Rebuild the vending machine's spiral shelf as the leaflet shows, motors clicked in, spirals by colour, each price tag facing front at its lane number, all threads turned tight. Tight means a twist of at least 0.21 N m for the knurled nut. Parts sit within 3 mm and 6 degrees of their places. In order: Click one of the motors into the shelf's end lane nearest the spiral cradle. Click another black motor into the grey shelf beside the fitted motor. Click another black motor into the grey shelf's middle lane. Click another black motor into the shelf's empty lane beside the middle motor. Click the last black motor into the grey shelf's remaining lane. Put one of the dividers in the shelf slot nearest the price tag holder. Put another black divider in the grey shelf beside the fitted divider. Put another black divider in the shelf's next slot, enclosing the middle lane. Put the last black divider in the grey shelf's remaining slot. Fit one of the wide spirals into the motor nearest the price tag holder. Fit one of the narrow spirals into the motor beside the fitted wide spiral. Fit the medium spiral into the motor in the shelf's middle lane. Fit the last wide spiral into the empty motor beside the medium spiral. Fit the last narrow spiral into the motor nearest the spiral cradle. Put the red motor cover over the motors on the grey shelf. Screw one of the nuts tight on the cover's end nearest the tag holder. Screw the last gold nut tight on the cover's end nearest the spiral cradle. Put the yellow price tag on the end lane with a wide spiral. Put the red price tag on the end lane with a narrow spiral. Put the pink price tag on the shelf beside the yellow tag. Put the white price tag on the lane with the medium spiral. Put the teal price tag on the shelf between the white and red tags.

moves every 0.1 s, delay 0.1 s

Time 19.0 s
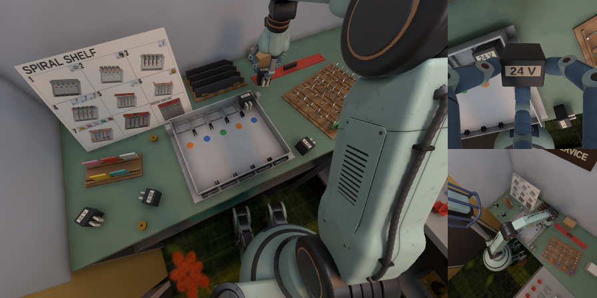C565 R539610377501600500591499458035t500469645i527517646m489507644e549523294

B495489542
B494485555
B493483563
B493482566
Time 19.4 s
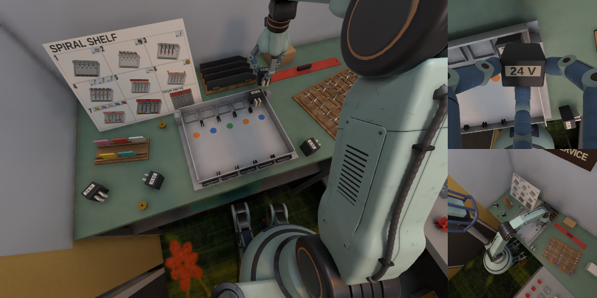C565 R539610377501600500591499458035t500469645i527517646m489507644e549523295

B493484562
B494486553
B496490540
Ri466476478m528484480 B498494523
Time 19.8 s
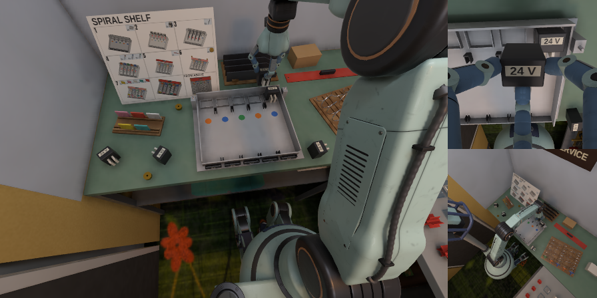C565 R539610377501600500591499458035t500469645i527517646m489507644e548523294

hold
hold
hold
hold
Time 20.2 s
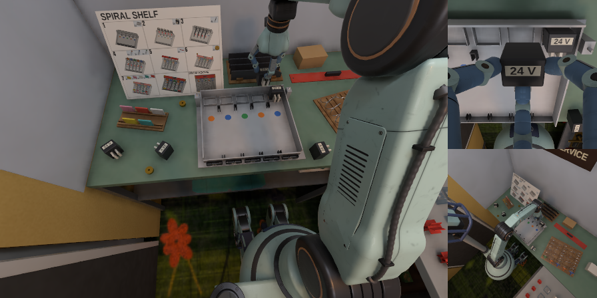C565 R539610377501600500591499458035t500469645i527517646m489507645e549523294

hold
R500512500
R500524500500501501500
R500527500
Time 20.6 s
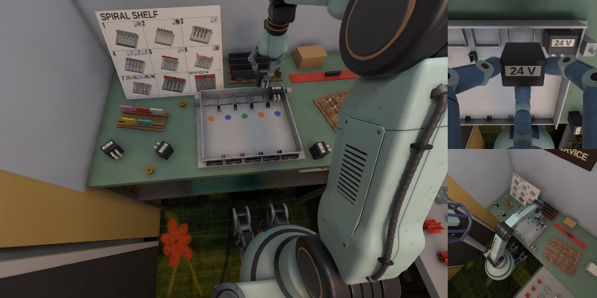C565 R539614377500600500591500458035t500469645i527517646m489507645e549523295

R500520500
R500512499
hold
hold
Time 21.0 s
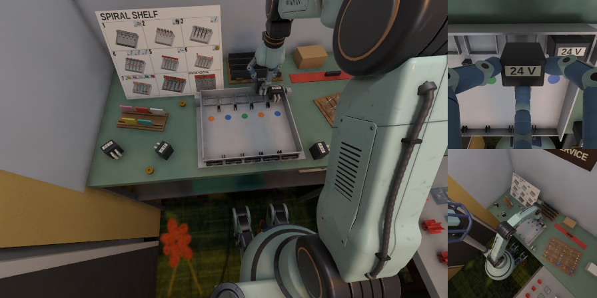C565 R539621377500600500590500457035t500469645i527517646m489507645e548526297

hold
R499506500501500500500
R498512500502500501500
R498516499
R500517499
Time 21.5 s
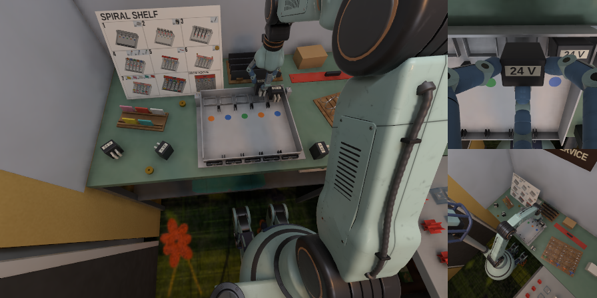C565 R538625377499600502590502457035t500469645i527517646m489507645e548526298

R500516500
R500514500
R500513500
R500512500
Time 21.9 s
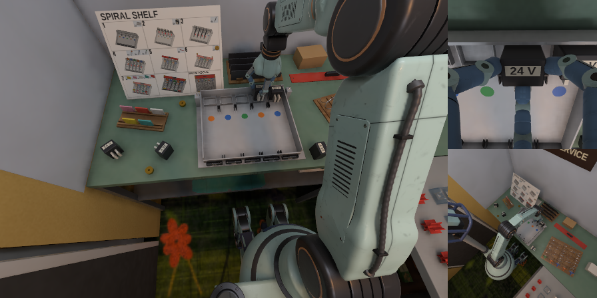C565 R538631377499600502590502457035t500469645i527517646m489507645e548528299

R500512500i466476477m527484480
R500512500
R500513500
Ri466479479m530482474
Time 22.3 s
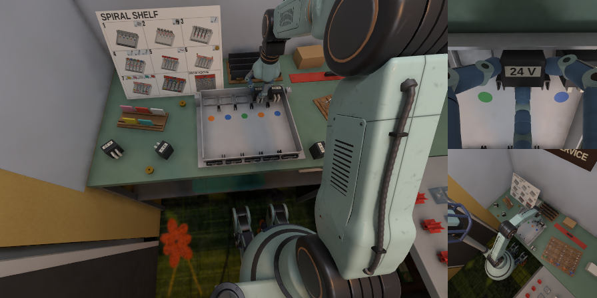C565 R538634377499600502590502457035t500469645i527517645m489507645e548529301

hold
hold
R500506501
R500502501
R500499501
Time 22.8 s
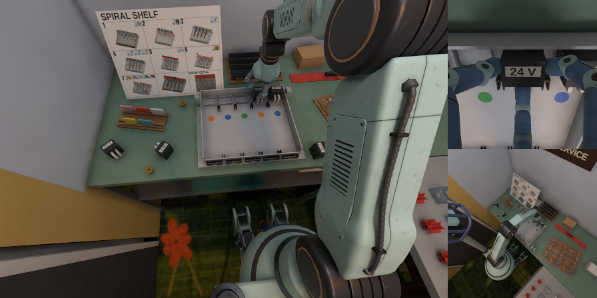C565 R538634377499600503591502458035t500469645i527517645m489507644e548529300

R500497501
R500497501
R500497501500500500500
hold
hold
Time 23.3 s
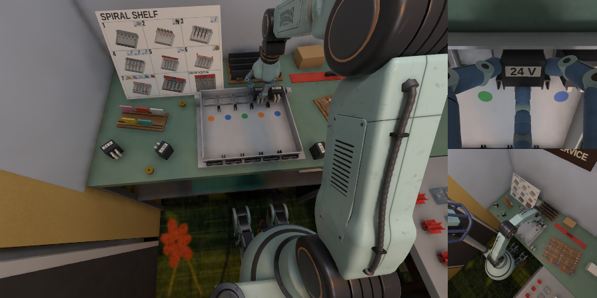C565 R538634377499600502591502458037t500468645i527518646m488508645e548529300

R500498501
R500499501t500521491i473483486m524486482
Rt500507498i490494497m509495495
Rt500499500i501500500m499500500
Rt500498500i502501500m498501500
R500500500
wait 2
Rm501499500
Ri499499500
hold
Rm501499499
R500498501m502499499
R500489501
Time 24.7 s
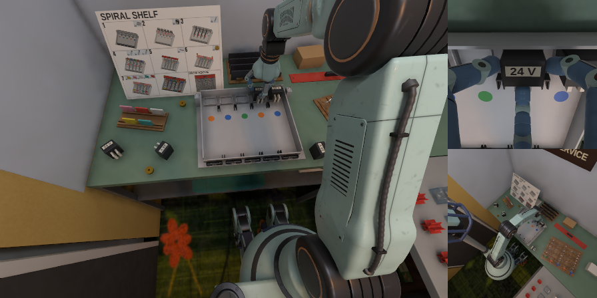C565 R538633377499600502591502458041t500466645i529519646m486509645e548529300

R502478498500499500500t500501500
R509469489500494500500m502499499
R519467478500486500500t500495500i505502500m484509501
R530476465499473500500t500493501i506502501m478512502
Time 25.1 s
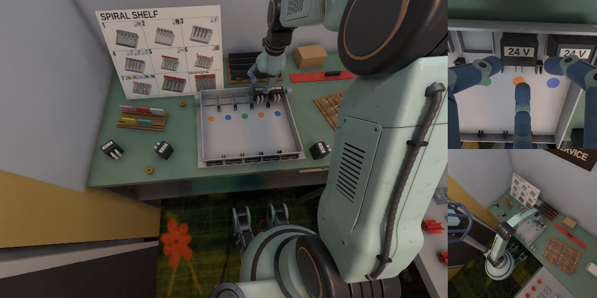C565 R541623373499600502593502464039t500467645i529519646m487508645e549525296

R539486454499462500500
R542494451499457500500t500497501i503501501
R543498450499456499500i502500500m495503500
R543500449499455499500
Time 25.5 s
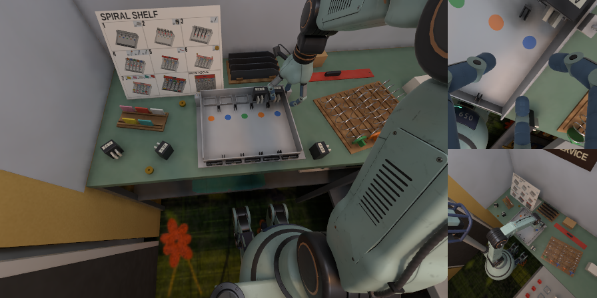C565 R557618355498600501598501519063t500460646i534520647m466519647e554513280

R543501449499455499500
R543501449499455499500
R543502450499456499500
R540507453499461499500
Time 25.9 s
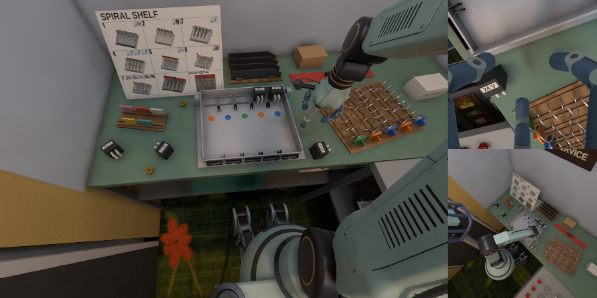C565 R578618330499600501559500581066t500459647i535520647m465521647e557506262

R537513456499467499500
R525519471499480499500
R512522486499492499500
R504515496
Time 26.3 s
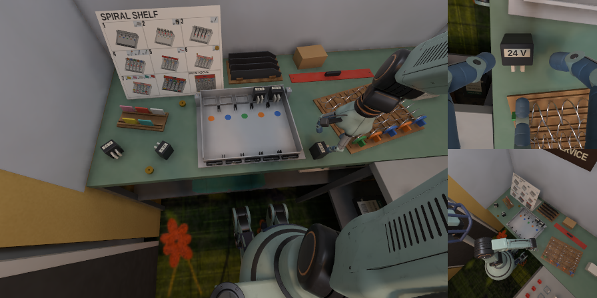C565 R589626317500600500530500595066t500459647i535520647m465521647e558505260

R501505499
hold
hold
R499510499
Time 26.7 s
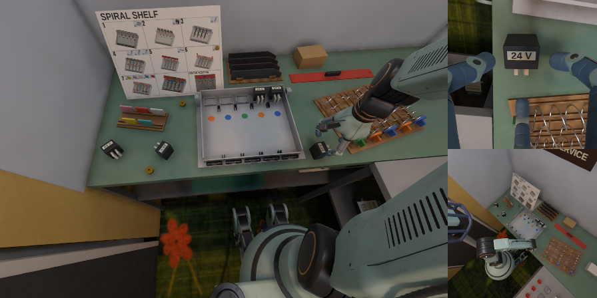C565 R590627317500600500530500595066t500459647i535520647m465521647e558505261

R498519498500501500500
R499521499
R500517500
R500510500
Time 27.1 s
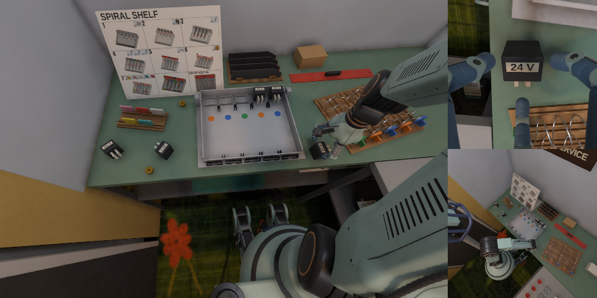C565 R589635316500600500531500595066t500459647i535520647m465521647e561507266

hold
hold
Rt500505500i496498500m504497500
hold
Rt500505500i496498500m504497500
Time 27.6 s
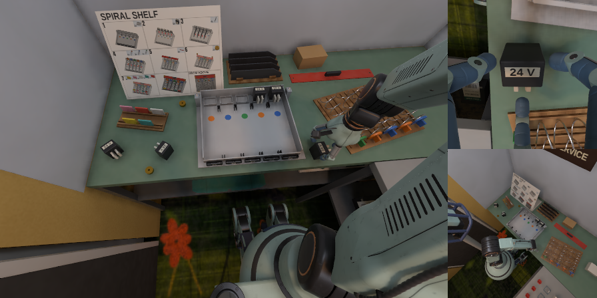C565 R589636316500600500531500595059t500463647i533519647m467519647e561507267

Rt500505500i496497500m505498500
Rt500505500i496497500m505498500
Rt500502500i496497500m505498500
Rt500499500i500500499m504497500
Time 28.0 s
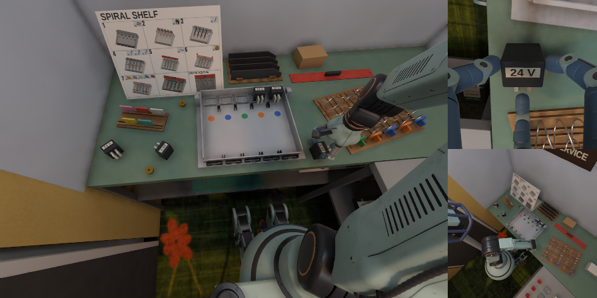C565 R589636316500600500531500595052t500467647i530517647m472517647e561507267

Rm504497500
Rm504497500
Rm505498500
Ri501500501m505498500
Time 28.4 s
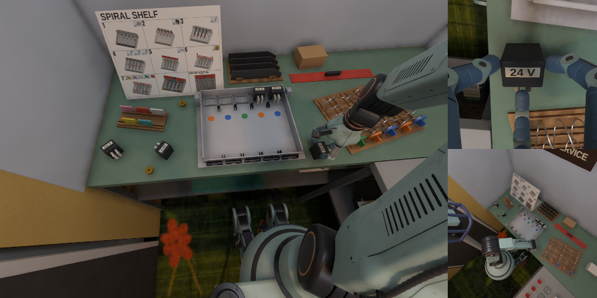C565 R589636316500600500531500595049t500465647i531518646m476513647e561507267

Rm505498500
Rm504497500
Rm504497500
Rm504497500
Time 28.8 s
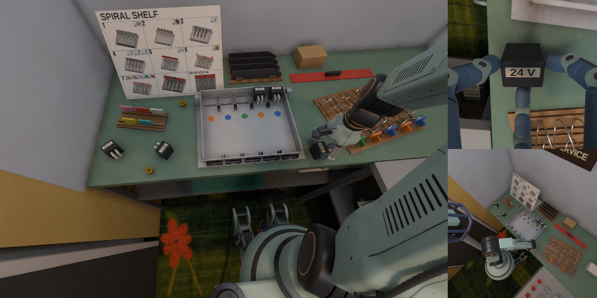C565 R589636316500600500531500595046t500465647i532518647m482511647e561507267

Rm505497500
Rm505497500
Rt500506498i492495497m507496496
Rt500518494i477487491m519489487
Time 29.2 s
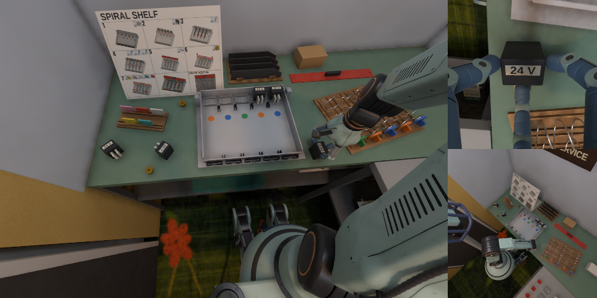C565 R589636316500600500531500595040t500466647i531517647m487507647e561507267

Rt500528488i466481482m529484476
Rt500530486i464479479m530483474
Ri466479479m529484476
Rt500528487m528484477
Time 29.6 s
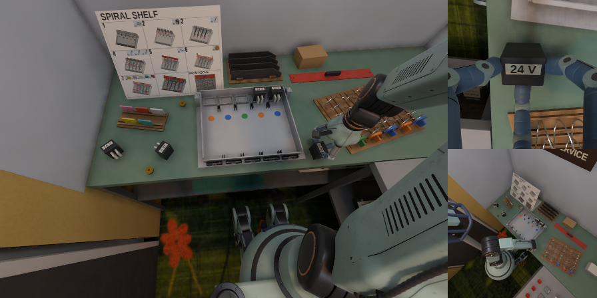C565 R589636316500600500531500595034t500469645i528517646m490506644e561507267

Ri466478479
hold
R500498500
R499487500500501500500
R497475502500503500500
R489463510500510500500
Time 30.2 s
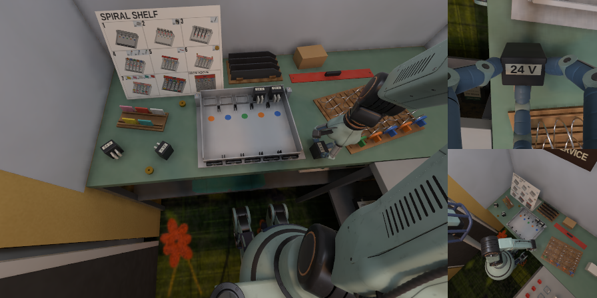C565 R589634316500600500531500595034t500469645i527517646m490506644e560507265

R479457519500518500500
R468462529500527500500i467477479m528484478
R459472536500533500500
R455482541500535500500
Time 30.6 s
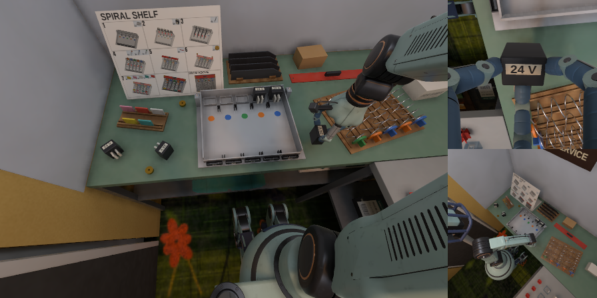C565 R580617324501600500555499584034t500469645i528517646m490506644e556504257

R452489543500536501500
R451494543500537501500
R451498543500537501500
R451500543501536500500
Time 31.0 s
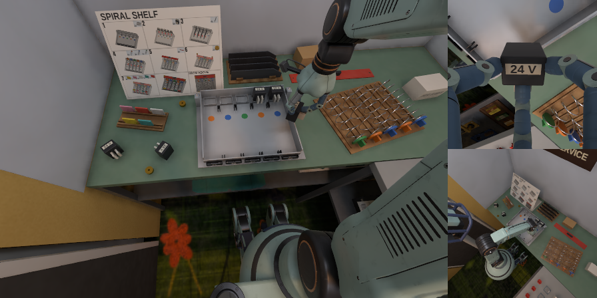C565 R557611344501600499593500538034t500469645i528517646m490506644e554508269

R450501544501536500500
R450502544501536501500
R451504544501535501500i467477479m527485479
R454510541501530500500
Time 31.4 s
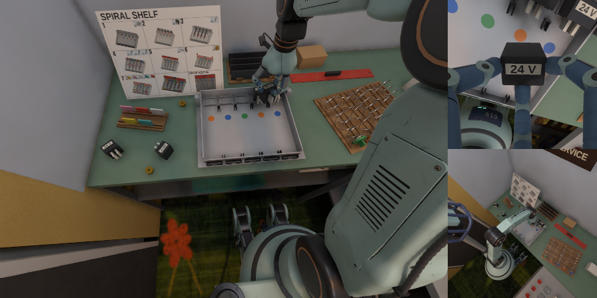C565 R539611360501600499600499491034t500469645i528517646m490506644e550514281

R459517535501522500500
R473523523501512501500
R489524510501504501500
R498516502
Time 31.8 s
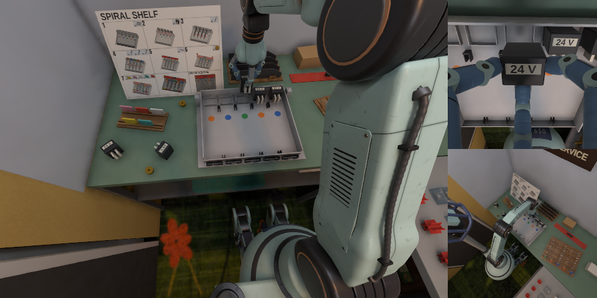C565 R522617374501600499591499459034t500469645i528517646m490506644e543525295

hold
R500501500i466476478m526485480
hold
hold
hold
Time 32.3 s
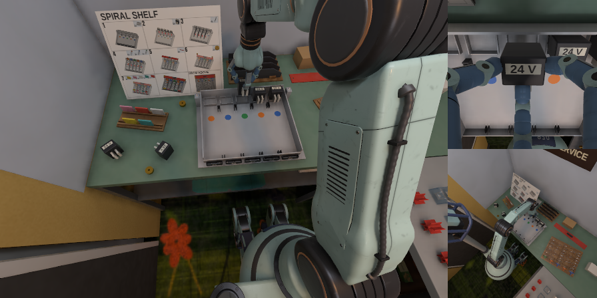C565 R521621375500600500591500458034t500469645i528517646m490506644e542526297

R500506498503499500500
R499513497506499500500
R499517498505499500500
R500517500
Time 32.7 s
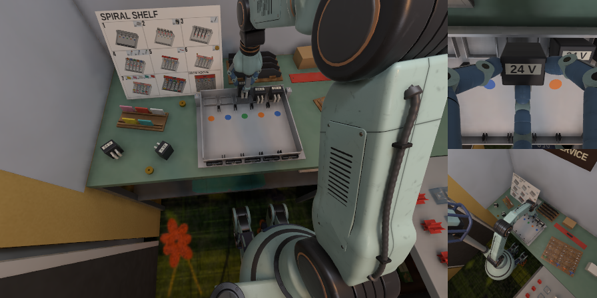C565 R521626374500600506591502459034t500469645i528517646m490506644e542525296

R500516500
R500514500
R500513500
R501512500
